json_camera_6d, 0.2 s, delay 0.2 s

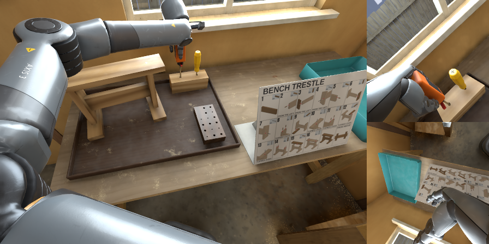R 570 -146 384, 26 -78 57, 0 59 81, 90, tips 17 -7 124, 28 99 125, 6 100 124, -17 101 121. L -20 -306 735, -1 59 81, 8 80 -59, 35, tips 23 -21 123, 26 -73 124, 6 -71 125, -14 -67 121. Base. Camera 1460, 0 -60 -80
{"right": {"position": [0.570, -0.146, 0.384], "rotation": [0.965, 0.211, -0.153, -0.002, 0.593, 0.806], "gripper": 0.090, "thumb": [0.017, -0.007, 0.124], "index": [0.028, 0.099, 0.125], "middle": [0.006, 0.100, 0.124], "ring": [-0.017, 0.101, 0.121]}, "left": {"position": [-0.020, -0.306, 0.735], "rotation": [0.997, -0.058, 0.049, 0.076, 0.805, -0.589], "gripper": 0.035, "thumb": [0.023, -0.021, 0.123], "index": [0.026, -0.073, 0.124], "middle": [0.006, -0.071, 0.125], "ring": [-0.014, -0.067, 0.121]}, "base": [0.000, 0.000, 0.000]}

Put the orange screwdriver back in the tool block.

{"right": {"position": [0.570, -0.146, 0.384], "rotation": [0.965, 0.211, -0.153, -0.002, 0.592, 0.806], "gripper": 0.090, "thumb": [0.016, -0.007, 0.124], "index": [0.029, 0.100, 0.125], "middle": [0.006, 0.101, 0.125], "ring": [-0.018, 0.100, 0.121]}, "left": {"position": [-0.020, -0.284, 0.764], "rotation": [0.997, -0.058, 0.047, 0.075, 0.805, -0.589], "gripper": 0.020, "thumb": [0.028, -0.064, 0.104], "index": [0.024, -0.048, 0.117], "middle": [0.006, -0.055, 0.119], "ring": [-0.015, -0.067, 0.121]}, "base": [0.000, 0.000, 0.000]}
